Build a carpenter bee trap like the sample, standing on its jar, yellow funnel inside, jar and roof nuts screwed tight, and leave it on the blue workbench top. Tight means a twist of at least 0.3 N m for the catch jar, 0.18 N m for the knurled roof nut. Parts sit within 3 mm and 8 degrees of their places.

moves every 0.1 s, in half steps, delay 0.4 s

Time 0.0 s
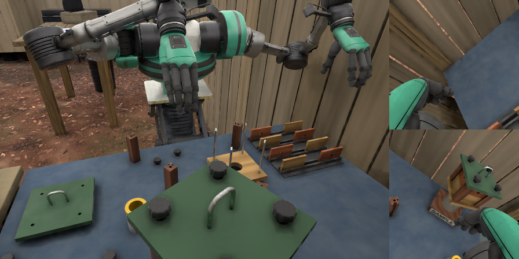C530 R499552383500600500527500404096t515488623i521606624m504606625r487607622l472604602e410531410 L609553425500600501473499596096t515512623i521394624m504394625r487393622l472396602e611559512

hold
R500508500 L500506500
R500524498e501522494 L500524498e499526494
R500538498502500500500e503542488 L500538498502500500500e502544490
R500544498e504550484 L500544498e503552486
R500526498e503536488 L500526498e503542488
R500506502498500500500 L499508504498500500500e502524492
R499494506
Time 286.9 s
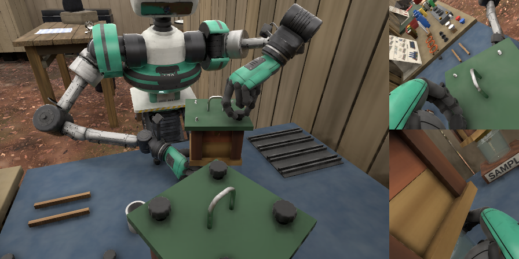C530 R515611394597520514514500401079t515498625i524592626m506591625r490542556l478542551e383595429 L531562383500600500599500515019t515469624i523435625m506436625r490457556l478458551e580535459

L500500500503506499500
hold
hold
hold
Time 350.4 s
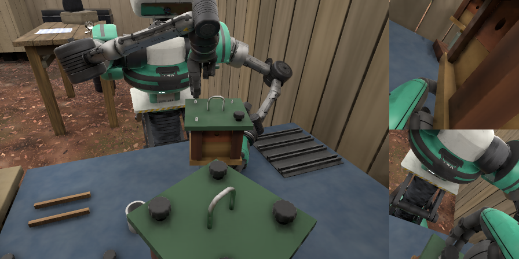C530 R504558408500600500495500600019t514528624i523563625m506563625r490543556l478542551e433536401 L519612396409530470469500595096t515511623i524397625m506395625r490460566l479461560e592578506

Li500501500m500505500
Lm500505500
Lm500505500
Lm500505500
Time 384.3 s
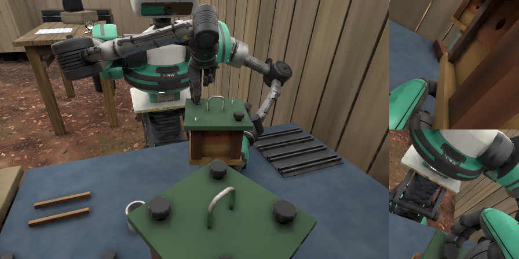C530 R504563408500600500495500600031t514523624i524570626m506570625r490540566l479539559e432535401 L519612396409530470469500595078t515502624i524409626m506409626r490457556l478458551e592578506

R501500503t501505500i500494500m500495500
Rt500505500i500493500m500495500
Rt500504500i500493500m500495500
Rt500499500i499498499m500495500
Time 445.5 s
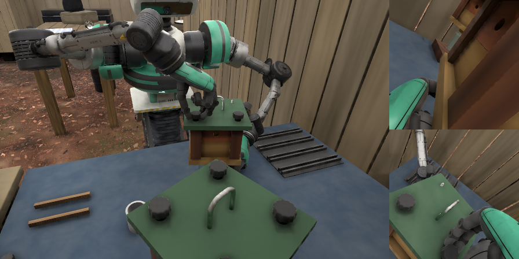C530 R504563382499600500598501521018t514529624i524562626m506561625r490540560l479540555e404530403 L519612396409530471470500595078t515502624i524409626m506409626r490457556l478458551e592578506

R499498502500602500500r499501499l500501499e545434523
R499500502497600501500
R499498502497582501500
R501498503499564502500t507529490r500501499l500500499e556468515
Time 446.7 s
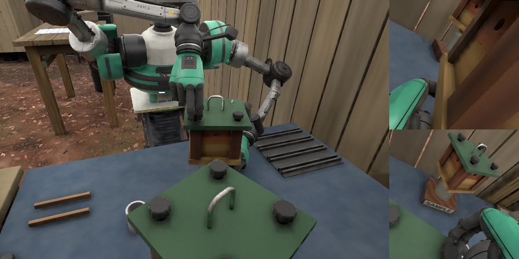C530 R504563383501600500494500400017t513529624i524562626m506561625r490542556l478542551e419503414 L519612396409530472470500595078t514502624i524409626m506409626r490457556l478458551e592578506

R501500503500554500500e549502510
R501500503502554501500t511528489i496482493
R499500502502552501500
R499500502502550501500
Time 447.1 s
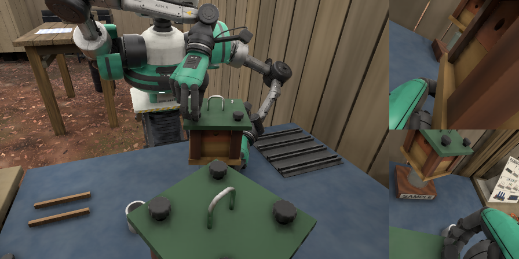C530 R504563383500600500457500410017t512530624i525562626m506561625r490543556l478542551e430502416 L519612396409530472470500595078t514502624i524409626m506409626r490457556l478458551e592578506

R500500500502538501500t514528489i495482493m500487494
R502500501499526502500
R499500502500520500500 Lt503464498
R499500502500518500500
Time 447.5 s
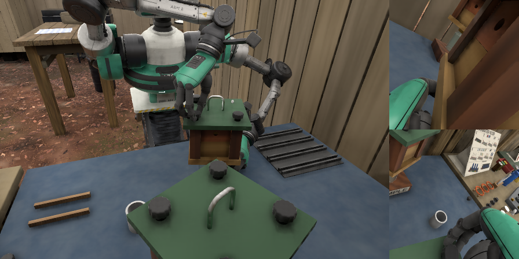C530 R504563383500600500426500433016t511530624i525561626m506562625r490543556l478542551e440503417 L519612396409530472470500596078t514502624i524409626m506409626r490457556l478458551e592578506

R500500500500500500500t516529489 L500500500500500500500
hold
Rt517529488
hold
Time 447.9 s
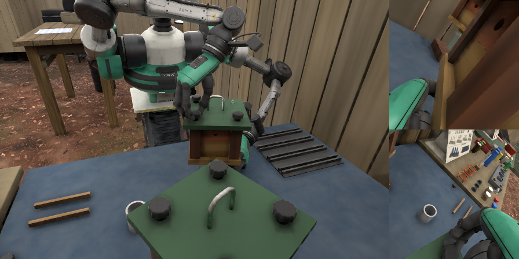C530 R504563383500600499413500451017t510530624i524562626m507562625r490543556l478542551e444506417 L519612396409530472471499596078t514502624i524409626m506409626r490457556l478458551e592578506

hold
R500500500500488500500t513527491i497483494m499488495
R500500500500476500500t508512497i498492498m499494498
R500500500500474500500t499500500i499500500m501500500
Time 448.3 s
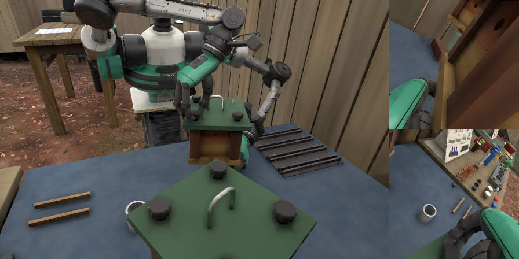C530 R504563383500600499413500450017t511530624i524562626m507562625r490543556l478542551e444506417 L519612396409530473471499596078t514502624i524409626m506409626r490457556l478458551e592579506

R500500500500480500500t499499500i499501500m500501500
R502500501500488500500t499499500i500501500m501502500
Rt500498499i500502499m500502499
Rt500497499i500503499m500504499
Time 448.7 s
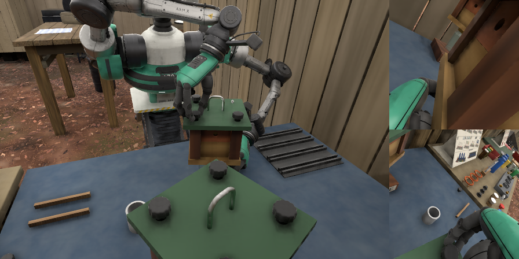C530 R504563383500600499420499440018t512529624i525563626m506562625r490543556l478542551e442505417 L519612396409530472471499596078t515502624i524409626m506409626r490457556l478458551e592579506

Rt502492500i500510499m500510500r500498503l501498504
Rt503492501i499511500m500511501r500497504l500499503
Ri499507500m500506501r500498506l501498506
Rt502498500i500501500l500499503
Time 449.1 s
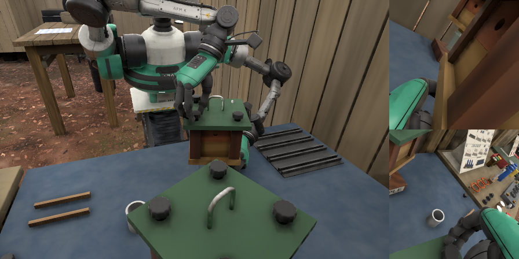C530 R504563383500600499425499434023t511527624i524565626m507565625r490543556l478542551e440504417 L519612396409530472471500596078t515502624i524409626m506409626r490457556l478458551e592579506

R498494499t501499500i500501500m499501500l500500503
R498472499t501498500r500500502l500500502
R494446498500498500500r500500502e493480515
R475438487500494500500r500500502l501500502e471474511
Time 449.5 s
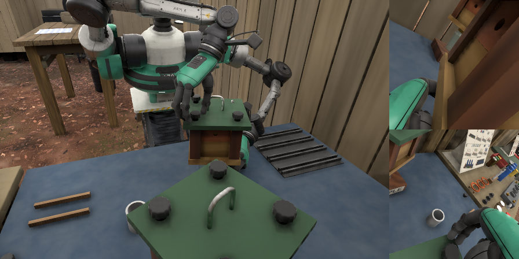C530 R504563383500600499425499434041t514519625i524575626m507575625r490540561l478540556e440504417 L519612396409530472471500596078t515502624i524409626m506409626r490457556l478458551e592579506

R451446471500488500500r500500502e444478502
R426458456500482500500l500500501e420484494
R412472447500480500500e406492492
R408476446500480500500e403498495
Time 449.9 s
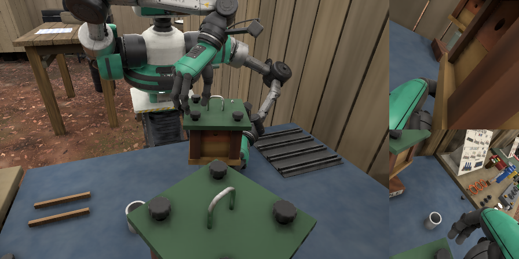C530 R503556383500600499425499433044t515517625i524576625m506576625r490540564l478539558e439502418 L519612396409530472471500596078t515502624i524409626m506409626r490457556l478458551e592579506

R408478446500478500500e405504500
R406482445500478500500e406510502
R406484445500478500500e410516504
R406488445500478500500e413522507
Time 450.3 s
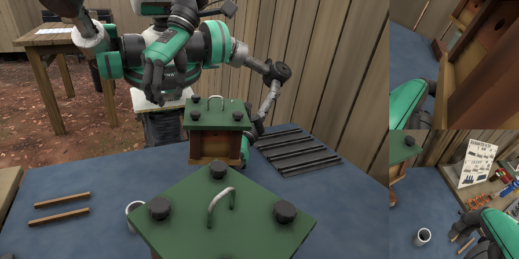C530 R487548373500600499435500424044t515517625i524576625m506576625r490540566l478539559e424499418 L519612396409530472471500596078t515502624i524409626m506409626r490457556l478458551e592579506

R407492444499478502500e419528509
R407500444497478501500e423532510
R407508444498478499500e427536511
R412524447500478500500e429552506
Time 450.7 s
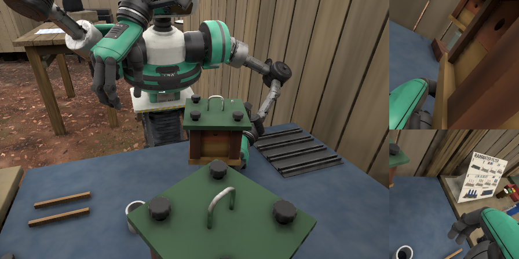C530 R467544361500600500448500415044t515517625i524576625m506576625r490540566l478539559e404501418 L519612396409530472471500596078t515502624i524409626m506409626r490457556l478458551e592579506

R415542451500480500500e434564501 Lt504464498i499519499
R424562456498484499500
R435576461497486501500
R444586466499488502500
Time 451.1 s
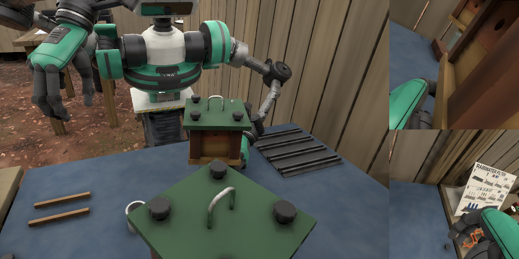C530 R447545350500600500463500407044t515517625i524576625m506576625r490540566l478539559e387508420 L519612396409530472471500596078t515502624i524409626m506409626r490457556l478458551e592579506

R449590470500488500500
R451592471498488499500e468540513
R450592473498488499500
R451590471500490500500
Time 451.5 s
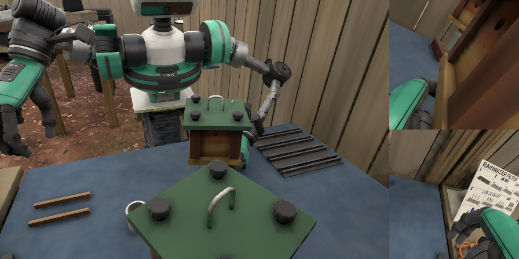C530 R431559341500600500475500403044t515517625i524576625m506576625r490540566l478539559e375520421 L519612396409530472471500596078t515502624i524409625m506409626r490457556l478458551e592579506

R451592471500490500500
R451592471498488499500
R449592470498488499500
R452588473498490499500
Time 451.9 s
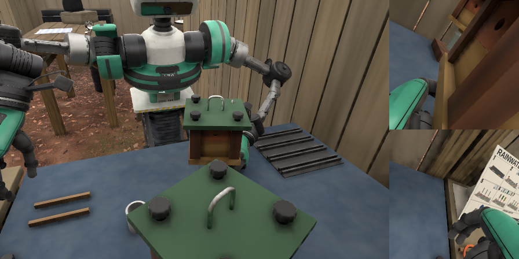C530 R421578334500600500484500401044t515517625i524576625m506576625r490540566l478539559e368529423 L519612396409530472471500596078t515502624i524409625m506409626r490457556l478458551e592579506

R460582476498490499500e499536496
R473568485
R487552494
R499526497
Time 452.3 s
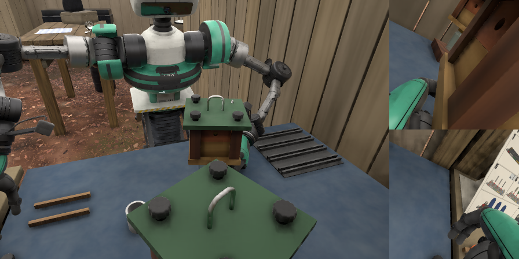C530 R410599328500600501492500400044t515517625i524576625m506576625r490540566l478539559e365537424 L519612396409530472471500596078t515502624i524409625m506409626r490457556l478458551e592579506

hold
R500498500500500500500
hold
hold
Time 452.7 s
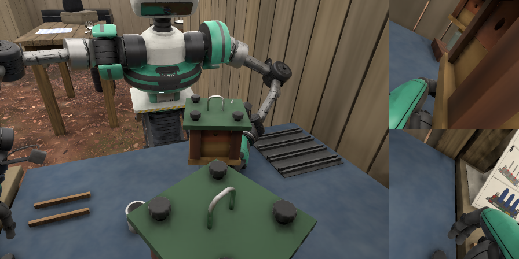C530 R405612325500600500496500400044t515517625i524576625m506576625r490540566l478539559e365543423 L519612396409530472471500596078t515502624i524409625m506409626r490457556l478458551e592579506

R500518500
R498536499
R498542499
R498532499
R497518501
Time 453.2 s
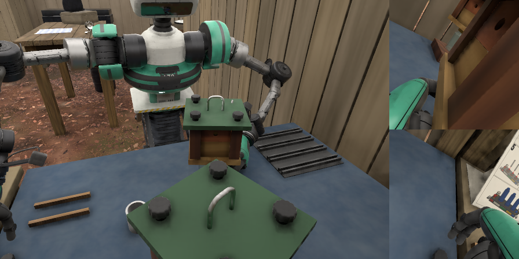C530 R405613325500600500496500400044t515517625i524576625m506576625r490540566l478539559e366543423 L519612396409530472471500596078t515502624i524409625m506409626r490457556l478458551e592579506

R499506502
hold
R500500500
Rt500503500i500497500m500497500
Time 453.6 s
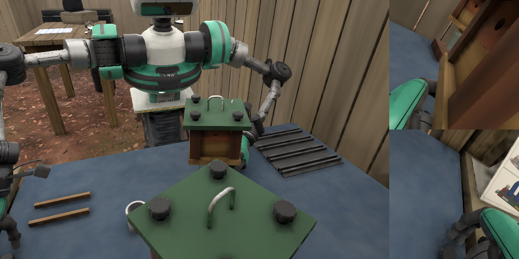C530 R405620325500600500496500400044t515517625i524576625m506576625r490540566l478539559e367545421 L519612396409530472471500596078t515502624i524409625m506409626r490457556l478458551e592579506

Rt500506500i500495500m500495500
Ri500495500
Rt500505500i500495500m500495500
Rt500505500i500495500m500495500
Rt500505500i500495500m500495500
Rt500505500i500494500m500495500
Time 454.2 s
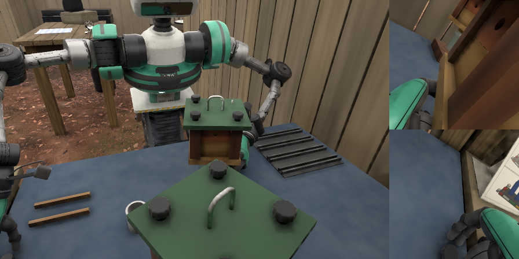C530 R405621325500600500496500400039t515520625i524573626m506574625r490540566l478539559e367545421 L519612396409530472471500596078t515502624i524409625m506409626r490457556l478458551e592579506

Rt500505500i500494500m500495500
Rt500505500i500494500m500495500
Rt500500499i500500499m500498500
Rt501506498i499497499m500499499
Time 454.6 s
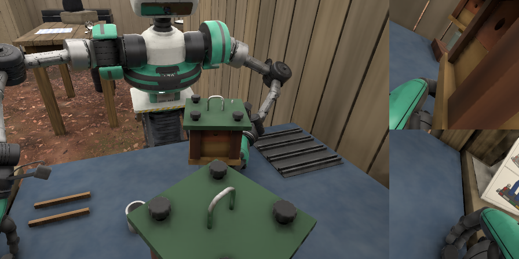C530 R405621325500600500496500400026t515526625i524567626m506567625r490540566l478539559e367545421 L519612396409530472471500596078t515502624i524409625m506409626r490457556l478458551e592579506

Rt501511497i499495498m500497498r500500498l501500498
R499496502t501514497i499493499m500495498r500500497
R503474503500498500500t501512497i499493498l501500497
R508448509500494500500m500495498r500500497
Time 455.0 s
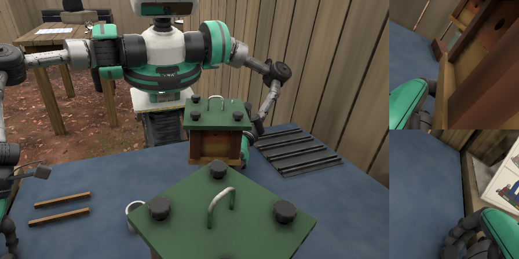C530 R405621325500600500496500400021t515527625i524563626m506563626r490540566l478539559e367545421 L519612396409530472471500596078t515502624i524409625m506409626r490457556l478458551e592579506

R519430525500482500500r500500497l501500498
R529422539500472500500r500500497l500500498
R535416547500468500500
R539412549500466500500r500501497l500500498
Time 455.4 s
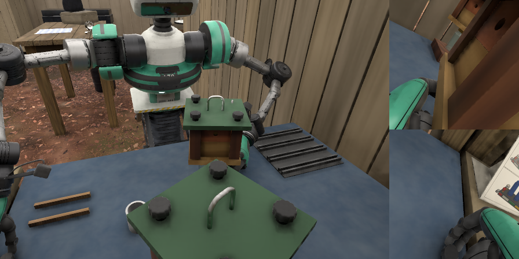C530 R405619325500600500496500400019t515529624i524564626m506564625r490540563l479539557e366545422 L519612396409530472471500596078t515502624i524409625m506409626r490457556l478458551e592579506

R539412549502464501500
R538412551502464501500r500501498l500501498
R538412551501464498500e490488518
R540412551501466498500r499501498l500501498
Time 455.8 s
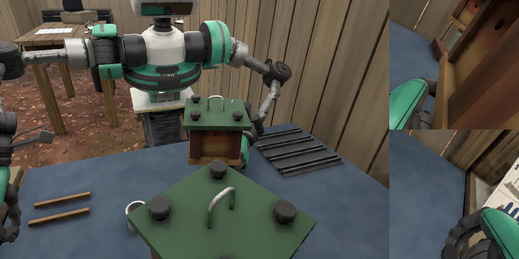C530 R410603332500600499514499401019t515529624i524563626m506563625r490540560l479540555e361543428 L519612396409530472471500596078t515502624i524409625m506409626r490457556l478458551e592579506

R540412549502466501500
R538414551502464501500
R538412549502464501500
R538412549503464499500
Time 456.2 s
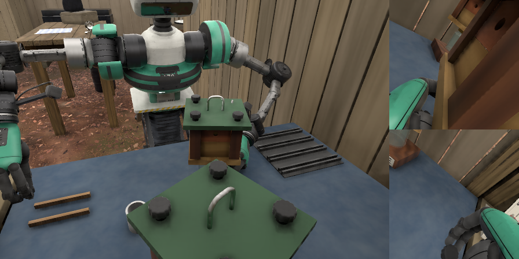C530 R418584343500600499538499408019t515529624i524563626m506563625r490541558l479540552e358542433 L519612396409530472471500596078t515502624i524409625m506409626r490457556l478458551e592579506

R540412551503464499500e511474493
R540412551500466500500e514466490
R547418554500464500500
R556426554502460501500r500502500l500501500
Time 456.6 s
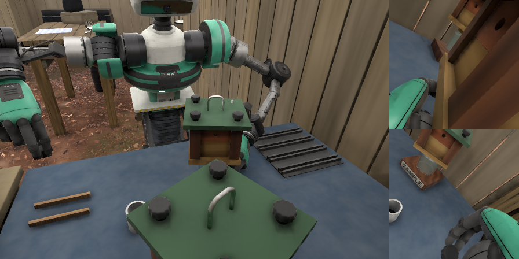C530 R427566353500600499560500420019t515529624i524563626m506563625r490542556l478541551e358539434 L519612396409530472471500596078t515502624i524409625m506409626r490457556l478458551e591579506

R561444556502454501500
R566460556501448498500
R570478555501444498500 Lt502464498m500518497
R576488555502442501500e537472470
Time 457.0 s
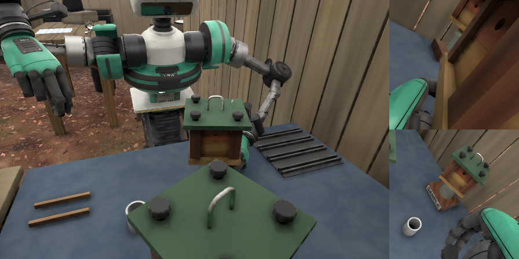C530 R436548364500600499579500439019t515529624i524563626m506563625r490542556l478541551e360533432 L519612396409530472471500596078t515502624i524409625m506409626r490457556l478458551e592579506

R583494555502440501500e545470467
R585498556501440498500e550476464
R584500558501442498500e557478462
R582500557500442500500
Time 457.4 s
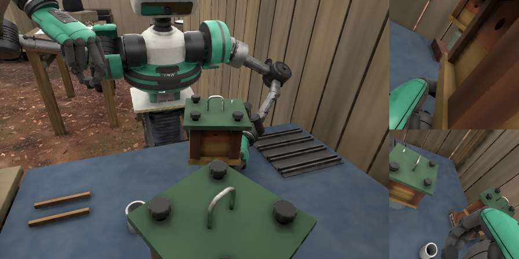C530 R450539376500600499596500472019t515529624i524563626m506563625r490543556l478542551e366528426 L519612396409530472471500596078t515502624i524409625m506409626r490457556l478458551e592579506

R583500555500442500500
R584502558503442499500
R584500558501442498500e587482466
R583500555500442500500e594482472
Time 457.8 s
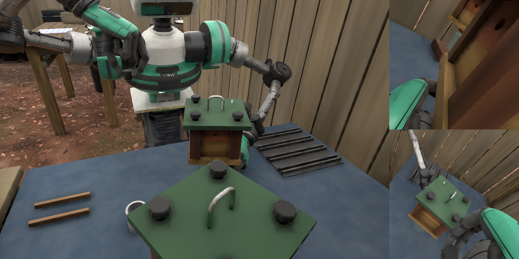C530 R467538388500600500599500515019t515529624i524563626m506563625r490544556l478542551e377522419 L519612396409530472471500596078t515502624i524409625m506409626r490457556l478458551e592579506

R582502551500442500500e606488474
R582510546501442498500e609500477
R585518537501446498500e613506485
R586526527500450500500e618512493
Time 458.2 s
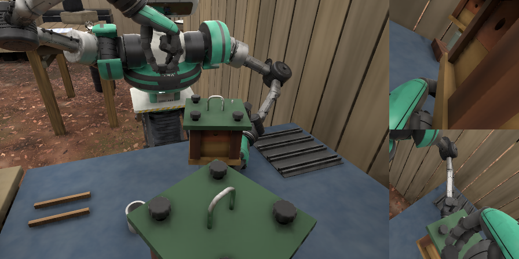C530 R485538400500600500583500556019t515529624i524563626m506563625r490544556l478542551e394518410 L519612396409530472471499596078t515502624i524409625m506409626r490457556l478458551e592579506

R589540513500456500500e620518502
R589550500500462500500e620520513
R585554493500466500500
R577554490498468499500
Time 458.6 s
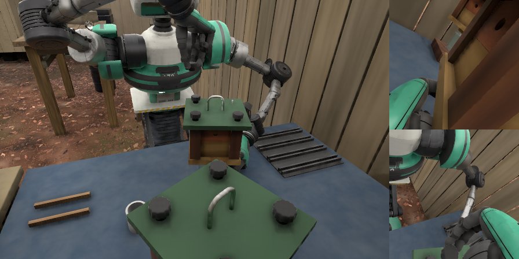C530 R503540409500600500552500585019t515529624i524563626m506563625r490544556l478542551e417517405 L519612396409530472471499596078t515502624i524409625m506409626r490457556l478458551e592579506

R554550491498478499500
R529542495498488499500
R509524497498494499500
hold
